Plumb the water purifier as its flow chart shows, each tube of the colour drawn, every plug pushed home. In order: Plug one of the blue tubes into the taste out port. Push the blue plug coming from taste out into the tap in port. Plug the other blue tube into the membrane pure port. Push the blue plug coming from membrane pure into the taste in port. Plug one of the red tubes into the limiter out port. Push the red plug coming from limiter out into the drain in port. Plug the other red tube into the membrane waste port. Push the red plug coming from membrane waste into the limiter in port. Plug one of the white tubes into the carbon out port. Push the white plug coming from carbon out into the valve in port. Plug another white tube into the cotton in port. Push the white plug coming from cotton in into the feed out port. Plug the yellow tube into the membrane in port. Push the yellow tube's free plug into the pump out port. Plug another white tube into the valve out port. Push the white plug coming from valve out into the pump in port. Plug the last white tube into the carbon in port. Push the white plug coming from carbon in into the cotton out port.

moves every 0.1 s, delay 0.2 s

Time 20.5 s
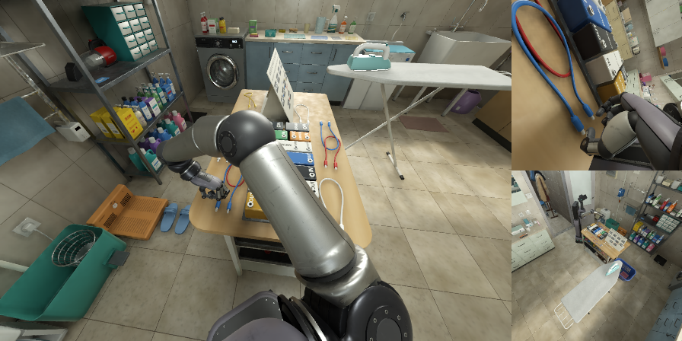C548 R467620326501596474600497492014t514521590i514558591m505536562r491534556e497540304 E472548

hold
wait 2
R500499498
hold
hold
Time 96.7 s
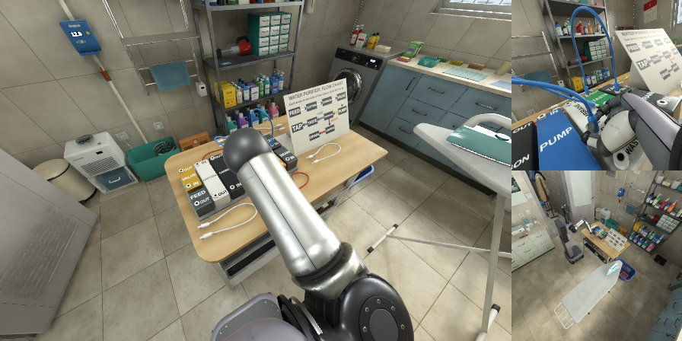C548 R500629380423547543545493589003t517527591i515548592m505538553r492536547e496552309 E472548

Rt500498500i500502500
Rt500497500i499503500
Rt500496500i499504500
Rt498495500i499507500m500499504r500499504
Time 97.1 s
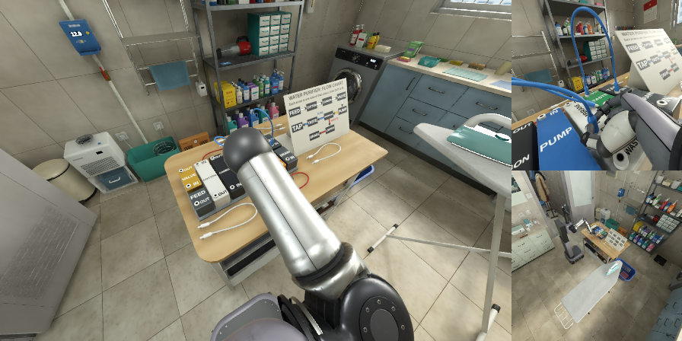C548 R500629380423547543545493589007t517525591i515550592m505538553r492536547e496551309 E472548

Rt498499500m500500505
Rt498501499m500500505r500499504
Rm500500505r500499504
R500498499t499499500i500501500m500499504r500499504
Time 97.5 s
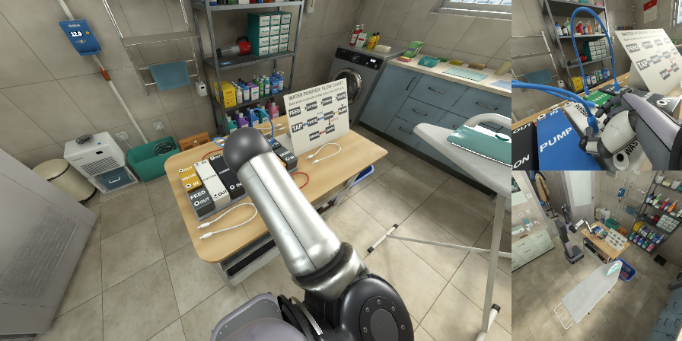C548 R500629380423547543545493589013t516521591i514556592m505538557r492535550e496551309 E472548

R504496497r500499503
R509494494
R512492492t499499500m500500501
R513492492
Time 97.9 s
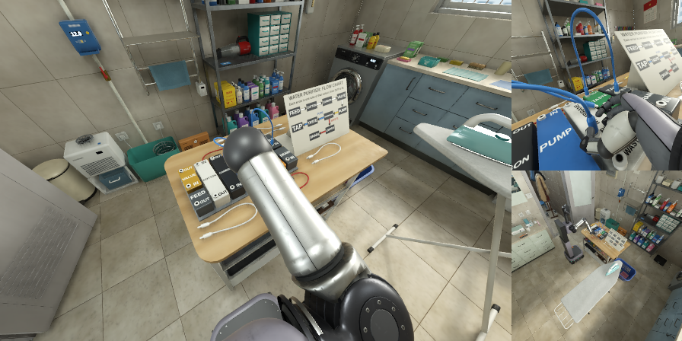C548 R500628380423547543545493589013t515521591i514558592m505537562r492534555e497551309 E472548

R509494494
hold
hold
hold
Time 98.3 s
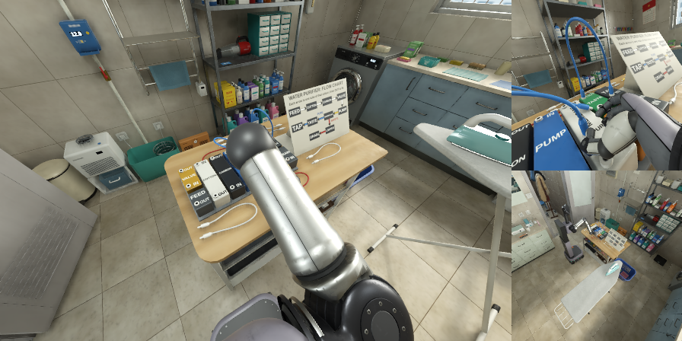C548 R504626378423547543545493589014t514521591i514558592m505537562r492534555e498549309 E472548

R498500500496500498500
R496502501492500497500
R492503503490500496500
R488504505491501497500e493497494
R487503506
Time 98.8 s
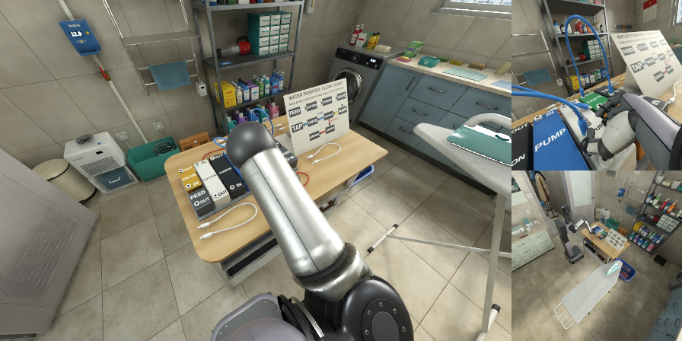C548 R504627378423549541545495589014t514521591i514558592m505537562r492534555e498548309 E472548

R487502505
R492501503499500499500
R495500501
hold
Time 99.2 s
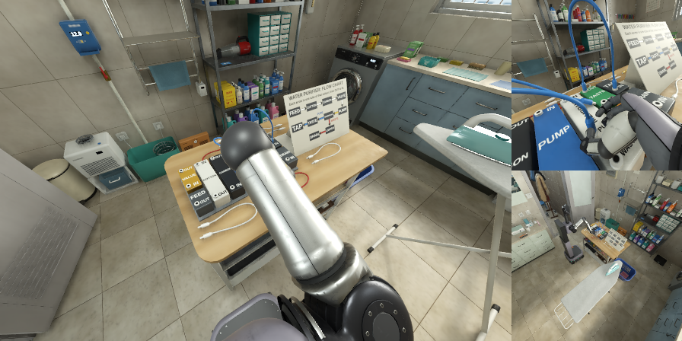C548 R500628380425554538546501589014t514521591i514558592m505537562r492534555e496547307 E472548

Rt501504500i501495500
Rt501505500
Ri500494500
Rt500503500i500494500
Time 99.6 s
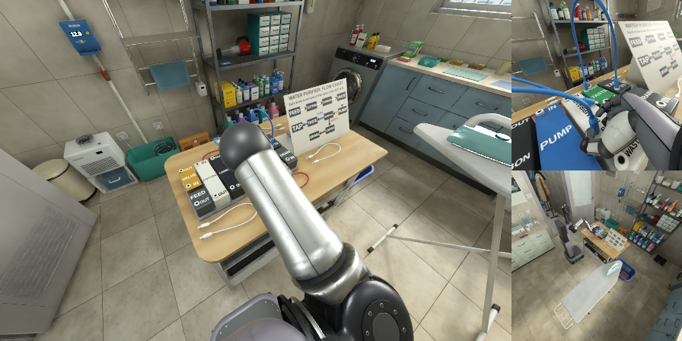C548 R499629380425555537546501589013t514521591i514556592m505537562r492534555e496547307 E472548

Ri501494500
Rt500497500i501494500
Rt500500499i501498499
Rt501505497i501496496m500500498r500500499
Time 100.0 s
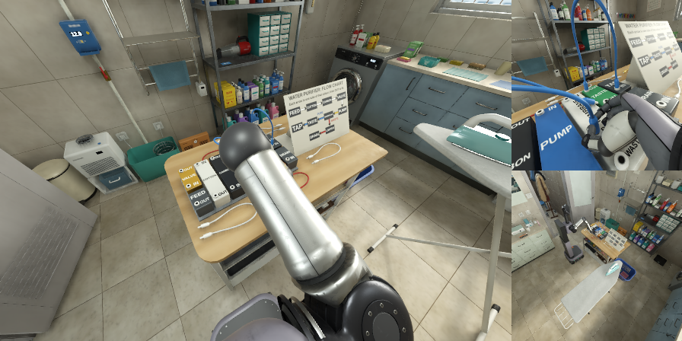C548 R499628380425555537546501589005t515525591i515549593m505537562r492534555e496547307 E472548

Rt501510496i501493495m500500497r500500497
Ri501493495
R500499498501500500500t501510496i502491495m500500497r500500498
R500499498502500503500r500500498
